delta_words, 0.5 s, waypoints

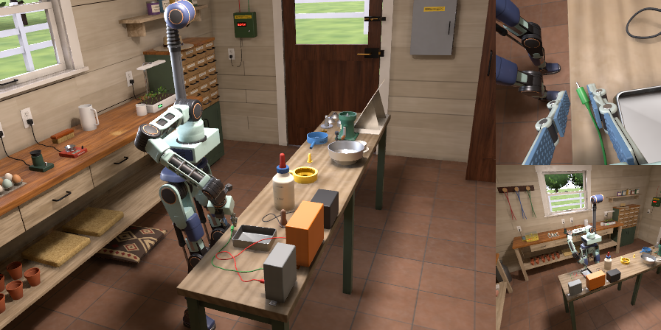R -152 1030 1748, 14 85 51, 97 -1 -24, 32. Base. Camera 1078, -3 40 92, 100 7 0

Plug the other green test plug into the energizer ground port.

R down 25 near 2 cw 1
